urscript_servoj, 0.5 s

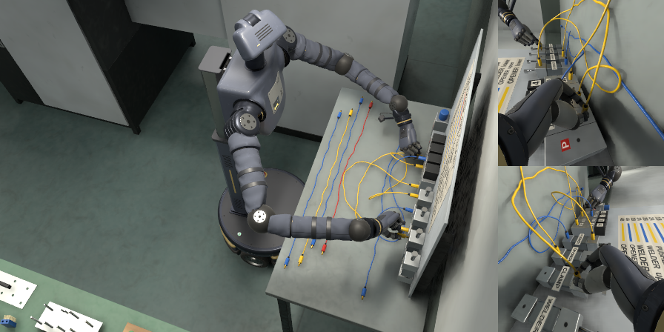R joints 56 59 -53 77 109 -49 -106, 663 -350 156, 70 -1 -72, 2 100 0, 1, tips 16 35 125, 16 59 126, 7 44 65, -10 42 57, -22 41 52. L joints 47 27 -53 76 72 -39 -86, 679 75 52, 71 -7 -70, 10 100 0, 2, tips 16 -34 124, 16 -58 125, 7 -45 65, -10 -43 57, -21 -41 52. Torso joints 743. Base. Camera 582 -1163 1689, -27 50 -82, 94 34 -11
servoj([0.9700, 1.0244, -0.9236, 1.3413, 1.9084, -0.8562, -1.8460]) # right
rq_move(251) # right
set_thumb([0.016, 0.035, 0.125]) # right
set_index([0.016, 0.059, 0.126]) # right
set_middle([0.007, 0.044, 0.065]) # right
set_ring([-0.010, 0.042, 0.057]) # right
set_little([-0.022, 0.041, 0.052]) # right
servoj([0.8274, 0.4707, -0.9313, 1.3278, 1.2598, -0.6876, -1.4982]) # left
rq_move(249) # left
set_thumb([0.016, -0.034, 0.124]) # left
set_index([0.016, -0.058, 0.125]) # left
set_middle([0.007, -0.045, 0.065]) # left
set_ring([-0.010, -0.043, 0.057]) # left
set_little([-0.021, -0.041, 0.052]) # left
set_torso([0.743])
set_base([0.000, 0.000, 0.0000])

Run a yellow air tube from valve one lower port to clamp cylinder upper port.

servoj([0.9804, 1.0043, -0.9226, 1.3090, 1.9053, -0.8659, -1.8583]) # right
rq_move(255) # right
set_thumb([0.016, 0.048, 0.121]) # right
set_index([0.018, 0.046, 0.122]) # right
set_middle([0.007, 0.044, 0.064]) # right
set_ring([-0.010, 0.043, 0.056]) # right
set_little([-0.022, 0.041, 0.051]) # right
servoj([0.8363, 0.4560, -0.9282, 1.2927, 1.2783, -0.6870, -1.5276]) # left
rq_move(255) # left
set_thumb([0.017, -0.043, 0.121]) # left
set_index([0.017, -0.048, 0.122]) # left
set_middle([0.007, -0.045, 0.064]) # left
set_ring([-0.010, -0.043, 0.056]) # left
